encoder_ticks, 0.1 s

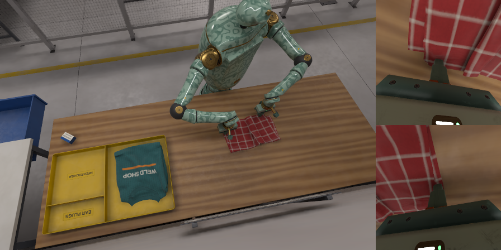R joints 59 68 -73 123 95 -95 -75, 380 -302 13, 1 1 -100, -38 -93 -2, 0. L joints 86 7 -102 90 104 -92 93, 427 -29 13, 0 -1 -100, -36 -93 1, 0. Torso joints 289. Base. Camera 621 -756 1137, -35 24 -91, 61 79 -3
2722,2819,1212,3443,3130,966,1199,0,3031,2125,892,3076,3233,1004,3102,0,289,0,0,2048

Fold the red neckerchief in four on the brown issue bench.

2720,2816,1210,3439,3128,967,1198,0,3030,2146,895,3074,3233,1006,3078,0,288,0,0,2048
